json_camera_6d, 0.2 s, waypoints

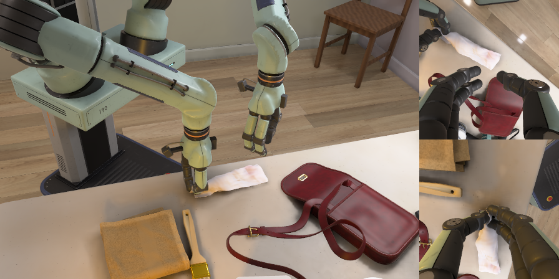R -36 121 1039, -3 77 64, -30 -62 73, 0, tips 0 -9 177, 15 5 179, -15 6 179. L 138 7 1023, -2 81 59, 55 -49 68, 30, tips 0 27 177, 15 -26 178, -15 -25 178. Camera 790, 4 -76 -64
{"right": {"position": [-0.036, 0.121, 1.039], "rotation": [-0.954, 0.172, -0.247, -0.300, -0.619, 0.726], "gripper": 0.000, "thumb": [0.000, -0.009, 0.177], "index": [0.015, 0.005, 0.179], "middle": [-0.015, 0.006, 0.179]}, "left": {"position": [0.138, 0.007, 1.023], "rotation": [-0.835, -0.338, 0.434, 0.550, -0.487, 0.679], "gripper": 0.030, "thumb": [0.000, 0.027, 0.177], "index": [0.015, -0.026, 0.178], "middle": [-0.015, -0.025, 0.178]}}

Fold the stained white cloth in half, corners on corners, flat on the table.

{"right": {"position": [-0.034, 0.116, 1.034], "rotation": [-0.953, 0.169, -0.251, -0.302, -0.557, 0.773], "gripper": 0.000, "thumb": [0.000, 0.014, 0.165], "index": [0.015, -0.014, 0.170], "middle": [-0.015, -0.012, 0.170]}, "left": {"position": [0.138, 0.007, 1.023], "rotation": [-0.835, -0.338, 0.434, 0.550, -0.487, 0.679], "gripper": 0.030, "thumb": [0.000, 0.027, 0.177], "index": [0.015, -0.026, 0.178], "middle": [-0.015, -0.025, 0.178]}}
